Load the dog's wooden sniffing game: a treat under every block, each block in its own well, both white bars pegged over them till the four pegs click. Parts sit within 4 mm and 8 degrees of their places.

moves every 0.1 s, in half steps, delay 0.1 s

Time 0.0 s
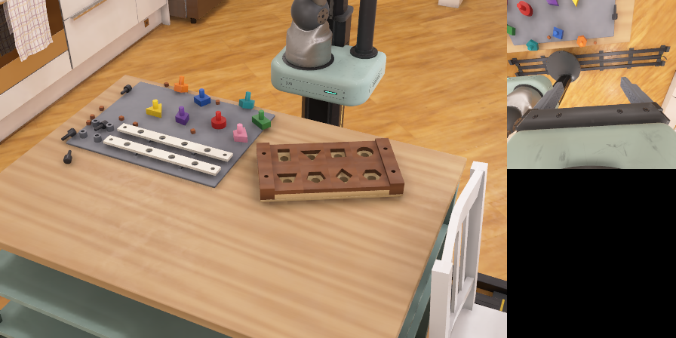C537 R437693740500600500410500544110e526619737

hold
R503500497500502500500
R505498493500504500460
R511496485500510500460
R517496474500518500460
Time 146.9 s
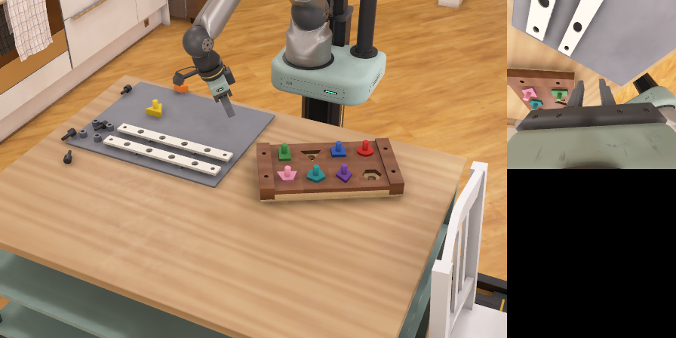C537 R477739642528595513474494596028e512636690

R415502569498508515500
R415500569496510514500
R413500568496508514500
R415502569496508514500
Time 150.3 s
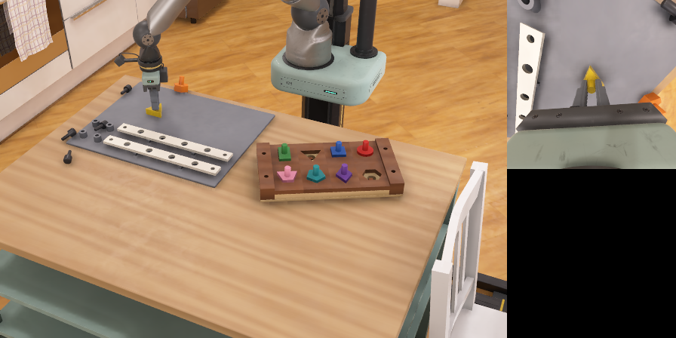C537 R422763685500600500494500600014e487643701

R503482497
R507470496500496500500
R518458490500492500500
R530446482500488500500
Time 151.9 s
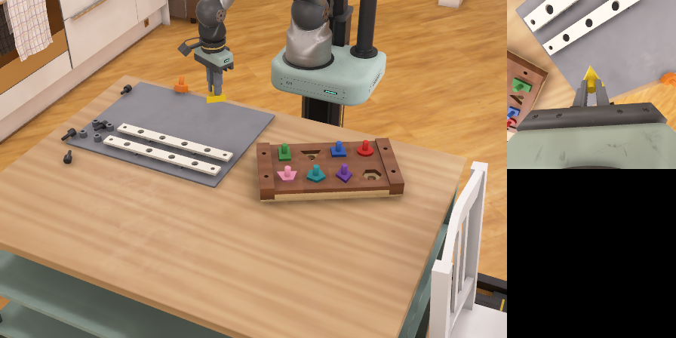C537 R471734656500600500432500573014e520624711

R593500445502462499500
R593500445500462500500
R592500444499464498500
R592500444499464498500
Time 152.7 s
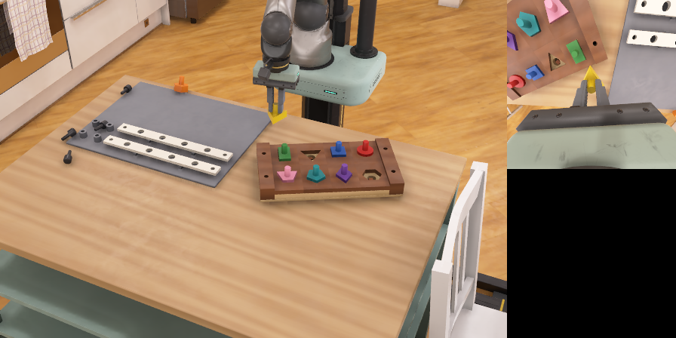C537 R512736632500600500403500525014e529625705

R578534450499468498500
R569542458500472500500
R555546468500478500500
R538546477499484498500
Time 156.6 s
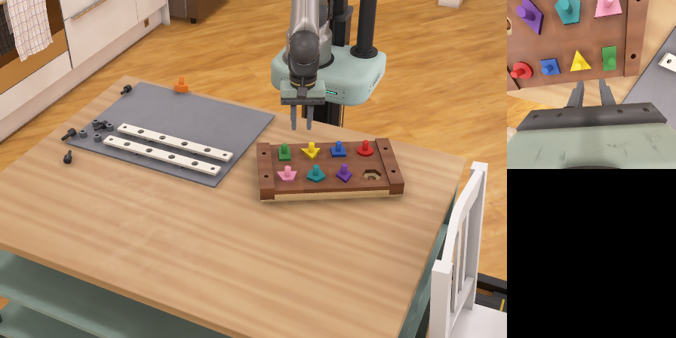C537 R524745629500600499400500501028e531628697

R430494578498514501500
R430498578498514501500
R428498579500514500500
R428498579500514500500
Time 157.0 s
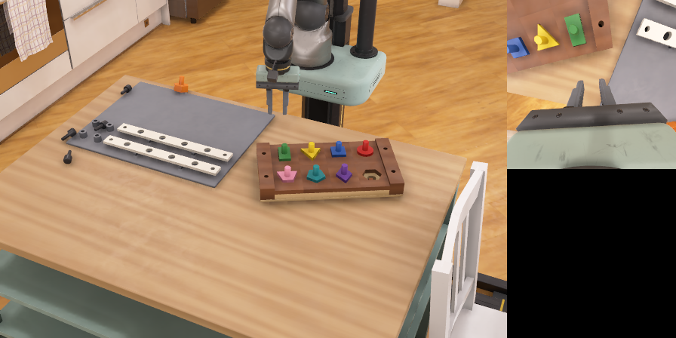C537 R509743646500600497401500512028e529623709

R428500579499514498500
R428500579499514498500
R430500578500514500500
R430500578498514501500
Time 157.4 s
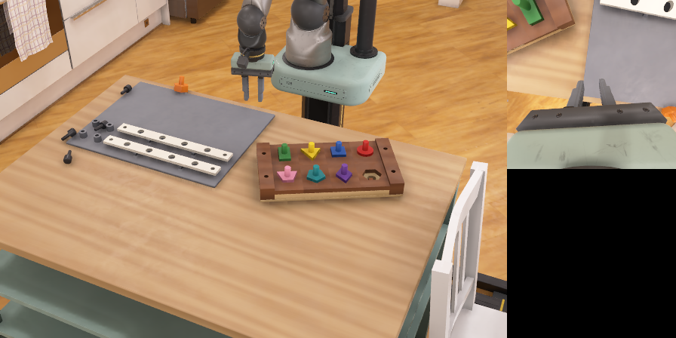C537 R493743663501600496403501522028e527621719

R428500579498514501500
R428500579500514500500
R428500579500512500500
R428500579499512498500
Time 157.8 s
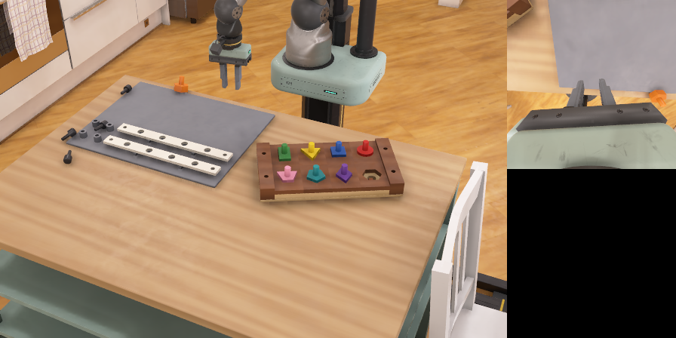C537 R477743680500600495405502532028e525620725

R428500579497514500500
R427500577498514501500
R430504578500514500500
R430512578500514500500
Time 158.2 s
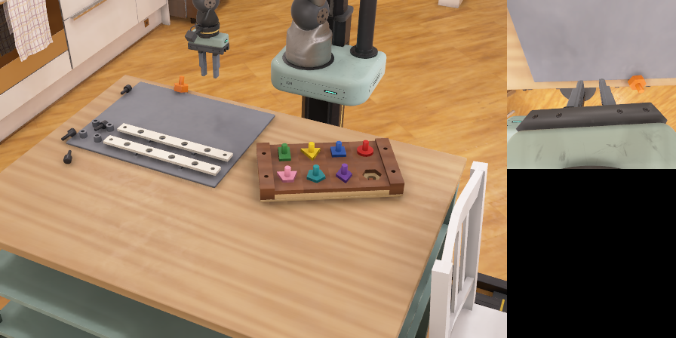C537 R461743697500600493409503542028e520620727

R430518575500514500500
R434524574499512498500
R440528566499510498500
R450526555500510500500
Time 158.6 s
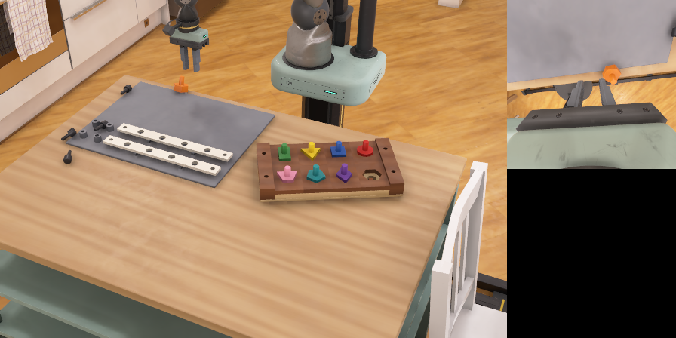C537 R446748714501600492414504550028e509623726

R462520541501508502500
R476514527e478512496
R488506513498502501500e490508495
R495502504e497502497
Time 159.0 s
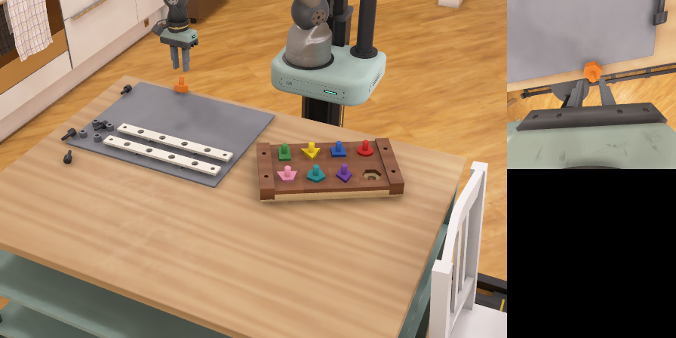C537 R439752722500600492416504554028e501627726

hold
hold
hold
R502506499
R502514499502502499500
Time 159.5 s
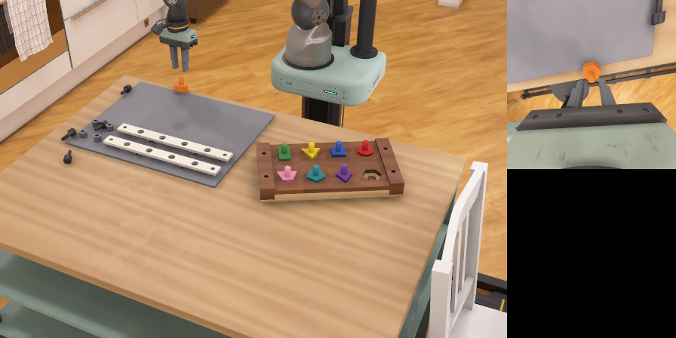C537 R438752722500600492416504555028e500627726

R502526499
R500536497
R502538499
R502534499503500500500
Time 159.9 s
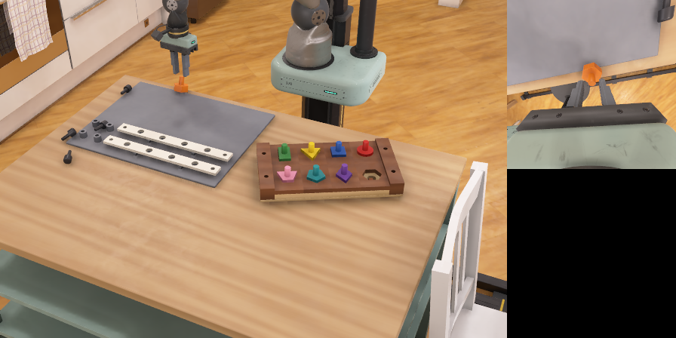C537 R439757722500600492417504555028e496629724

R500524500
R499514498500500500500
hold
hold
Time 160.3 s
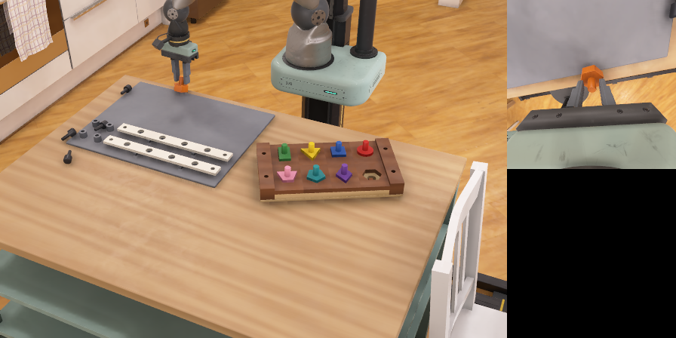C537 R439763721500600493417504555028e493632723

R500500500500500500472
hold
hold
hold
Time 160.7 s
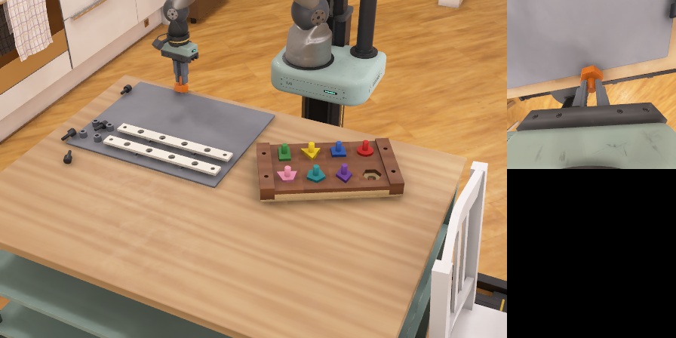C537 R439763721500600493417504556014e492632723

hold
R500498500
R502492499
R503482497
R506472495
R515458487500498500500
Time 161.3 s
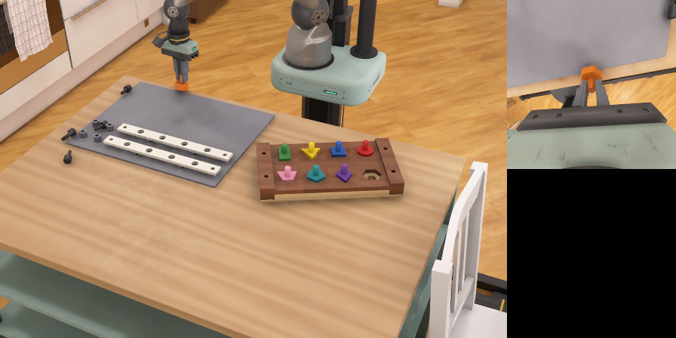C537 R439760721500600493417504555014e494631723

R524448476503498500500
R536440463504496499500
R547436454504496499500
R557438447503496500500
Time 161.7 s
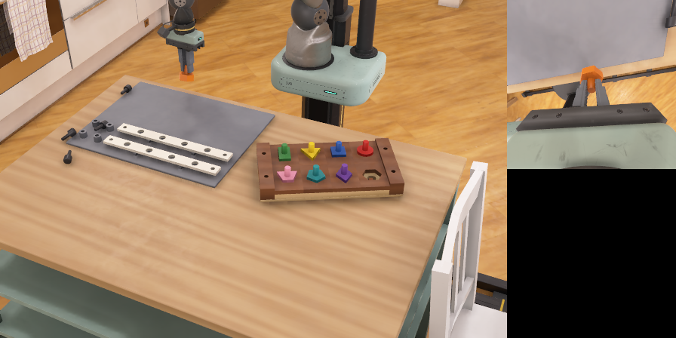C537 R445748715500600495416503554014e506625724

R561446442504494499500
R564460436504494499500
R568474432504494499500
R574486430504492499500
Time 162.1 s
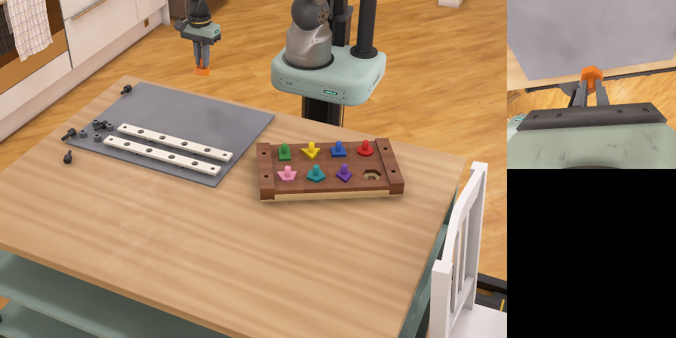C537 R459738702500600498414501550014e521620728

R574494427506492498500
R574500427505494496500
R577500427503494497500
R577500427504492499500
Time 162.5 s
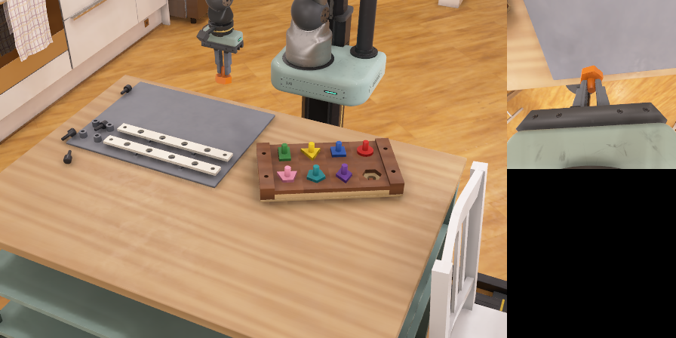C537 R476736686502600502411500546014e527619729

R576500426504492499500
R574500424504492499500
R574500427504494499500
R576500426504494499500
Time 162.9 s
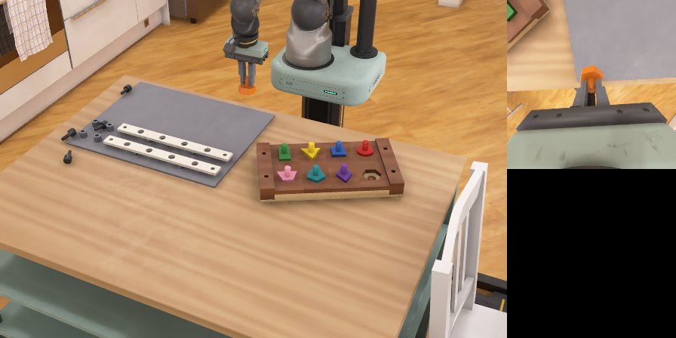C537 R493736670501600506409499540014e530619725

R576500426505492496500
R577500427505492496500
R574500427504494499500
R576500426504494499500
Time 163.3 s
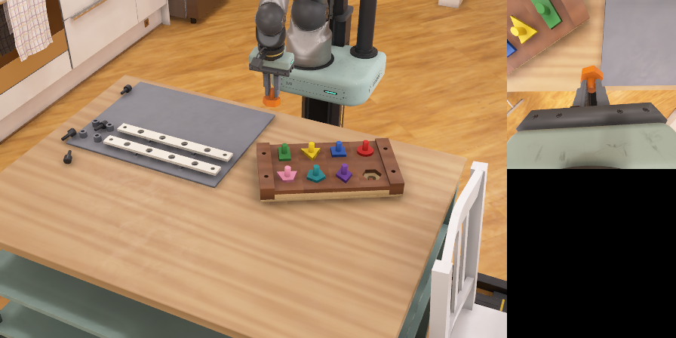C537 R510736654502599510407499535014e530621716

R576500426503492497500
R574500427503492497500
R574500427506494498500
R576500426506494498500
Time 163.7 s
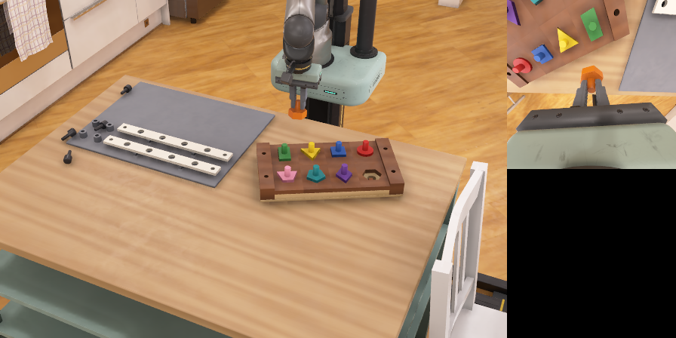C537 R527736638503599514405498530014e532625704

R576500426503492497500
R577500427503492497500
R574504427506494498500
R573510428504494499500
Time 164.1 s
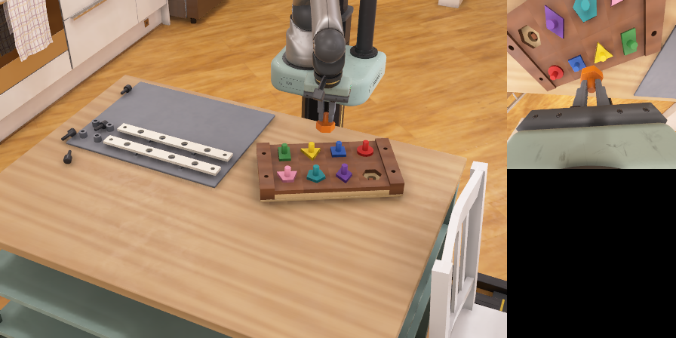C537 R544736621503598518403499525014e535632690

R574518430503494497500
R571528432503494497500
R565538435503494497500
R558544444503494497500
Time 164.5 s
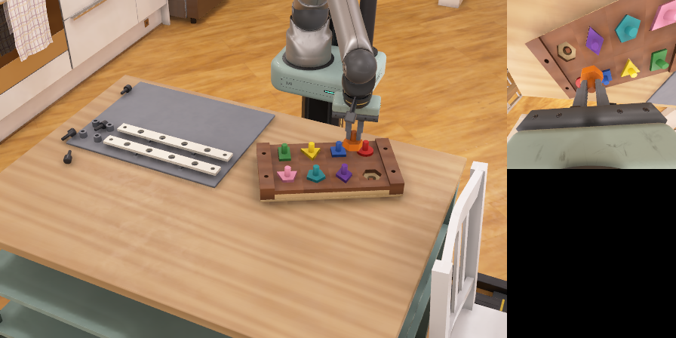C537 R559741606504597522402499520014e541643675

R550546454503496497500
R533540468502498499500
R520532480500498500500
R508522491
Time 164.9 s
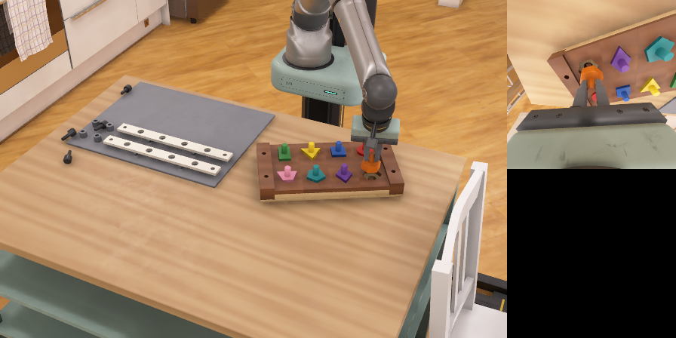C537 R569750597504597524402500518014e546656664

R503514497
hold
R500502500
hold
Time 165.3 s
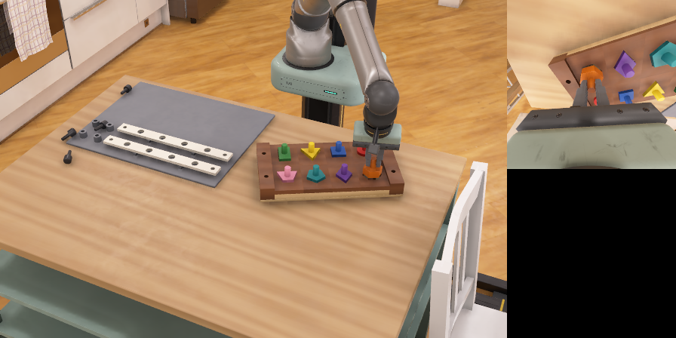C537 R570753597504597524402500517014e547659662

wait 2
R501502502
R501504502
R501508502
R500510503
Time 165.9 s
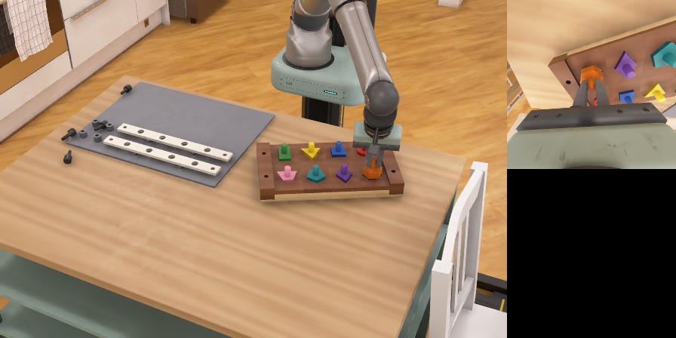C537 R570753597504597524402500517014e547659662

R498512501
R500510500
R500510500
R500510500
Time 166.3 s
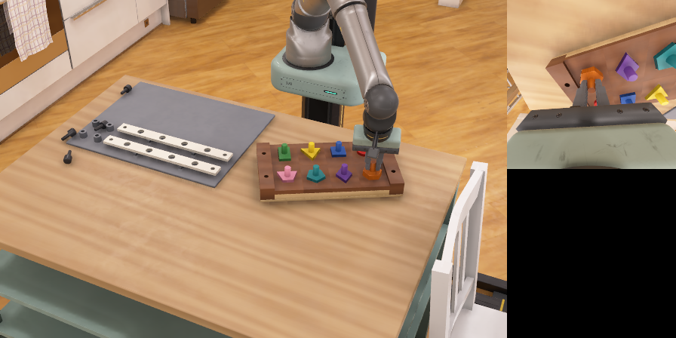C537 R570756597504597524402500517014e547660662

R500510500
hold
hold
R500502500500502500511
hold
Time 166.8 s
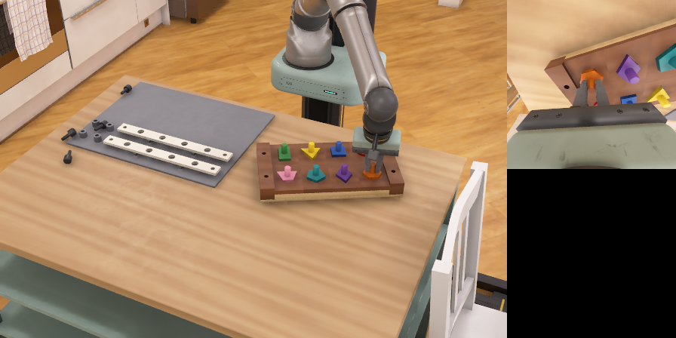C537 R570757597504597524402500517014e547660661

R500502500500500500500
hold
hold
R500496500
R500490500
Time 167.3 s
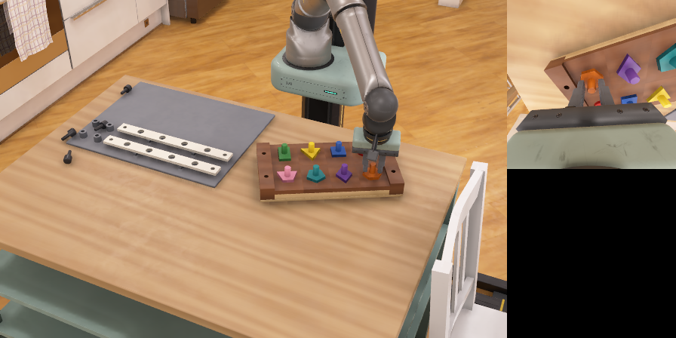C537 R570758597504597524402500518025e547660661

R500482500
R500474500
R497464500
R496458501501502502500
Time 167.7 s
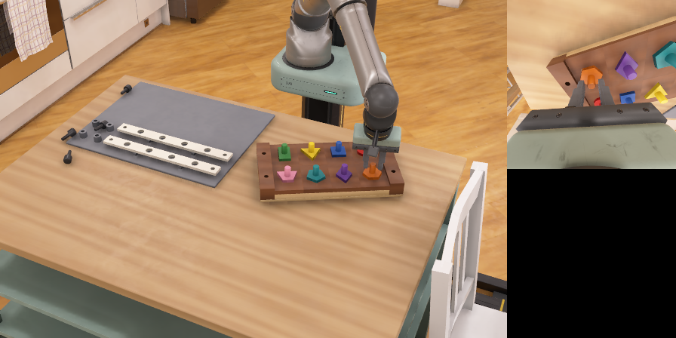C537 R570754597504597524402500518025e547659662

R483458505500508503500
R465462509498514504519
R440466513498522504500
R422470518498528507500
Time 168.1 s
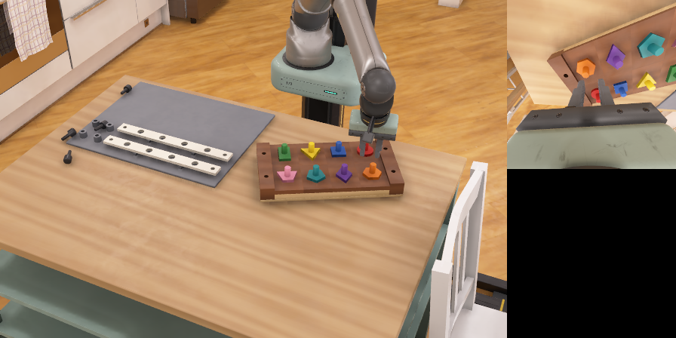C537 R566745598504597523403498523031e545654666

R409476521497532508500
R406482524497534508500
R405490522497536508500
R403494523497538508500
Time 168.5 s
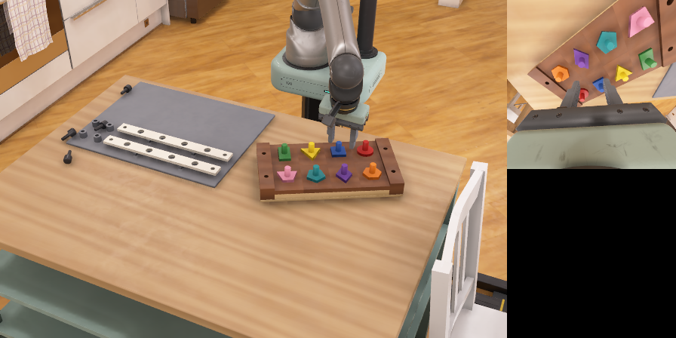C537 R547740602504598520411494546044e539646673

R403498523497536508500
R402498522497536508500
R403500523497536508500
R403500523495536507500
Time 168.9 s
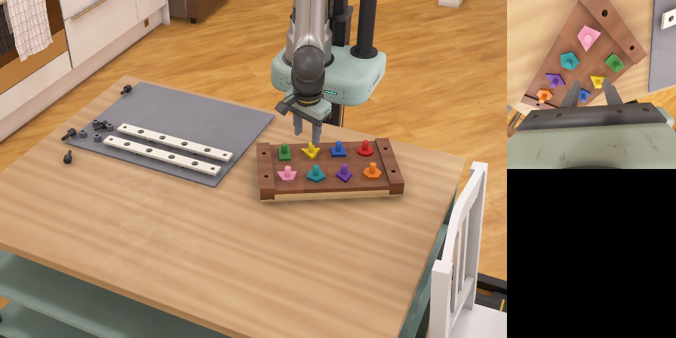C537 R525739607503599516428491569044e533641678

R403500523497538505500
R405500522497538505500
R405500522495536507500
R403500523495536507500
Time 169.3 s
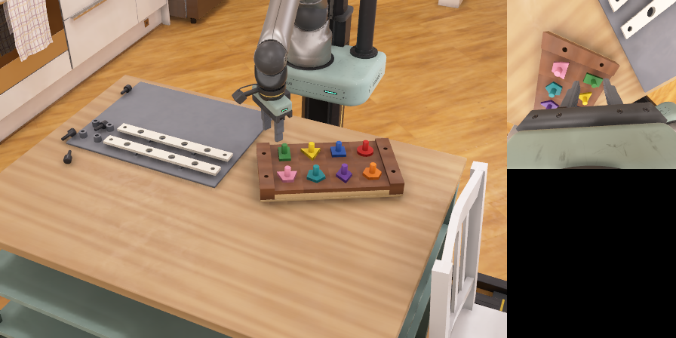C537 R504739612503599513451490587044e527639681

R403500523497536505500
R403502523495536504500
R403500523495536504500
R402500522495538504500
